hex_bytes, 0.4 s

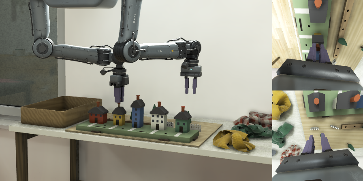R 265 309 2087, 0 100 0, -96 0 28, 25. L -78 360 2118, 0 100 -1, 55 0 84, 15. Base. Camera 517, 0 15 99, 100 -1 0

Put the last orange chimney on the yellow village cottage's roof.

800800800800800800BB380180A83A800800800FF3800800800
